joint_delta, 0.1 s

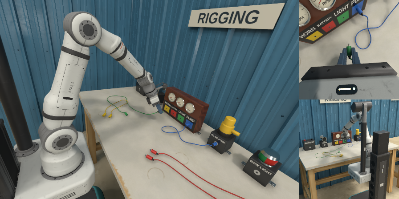R joints -9 12 118 -40 31 69, 585 12 95, 46 -25 -85, -48 -88 0, 14. Torso joints 357. Base. Camera 81 -526 497, 55 72 -42, 82 -55 13

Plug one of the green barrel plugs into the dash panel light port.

R577529482629404214487
